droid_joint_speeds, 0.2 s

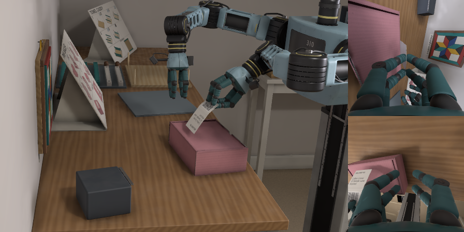R joints 100 47 -97 100 -75 78 -28, 486 -144 153, 0 24 -97, -19 -95 -24, 25, tips 18 -20 131, 19 21 131, -19 21 131, -19 -21 131. L joints 94 26 -96 134 -138 100 105, 436 31 181, 77 -1 -64, 64 -1 77, 0, tips 18 6 130, 19 -6 130, -19 -6 130, -19 5 131. Torso joints 666. Base. Camera 1061 1380 661, -33 -88 -34, -94 33 6

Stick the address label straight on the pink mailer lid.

[0.02, 0.00, 0.01, 0.00, 0.02, 0.02, 0.00, 0.77, 0.000, 0.000, 0.000, 0.000, 0.000, 0.000, 0.000, 0.000, 0.000, 0.000, 0.000, 0.000, 0.08, -0.02, -0.01, -0.01, 0.08, -0.02, 0.03, 1.00, 0.000, 0.000, 0.000, 0.000, 0.000, 0.000, 0.000, 0.000, 0.000, 0.000, 0.000, 0.000, -0.010, 0.000, 0.000, 0.00]
